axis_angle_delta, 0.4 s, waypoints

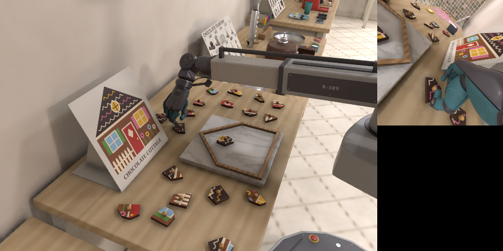R 676 295 30, 0 0 -100, -31 95 1, 10, tips 18 27 104, 17 69 105, 6 36 86, -9 32 78, -18 32 70. Base. Camera -98 1014 721, 59 -59 -55, -69 -72 4

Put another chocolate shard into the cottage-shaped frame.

position: 0.0 -0.1 -0.5; rotation: 0.05 -1.00 -0.06 0.1; gripper: 0.7; thumb: 0.0 0.3 0.0; index: 0.1 -0.3 0.0; middle: 0.0 0.0 0.0; ring: 0.0 0.0 -0.1; little: 0.0 0.1 0.0
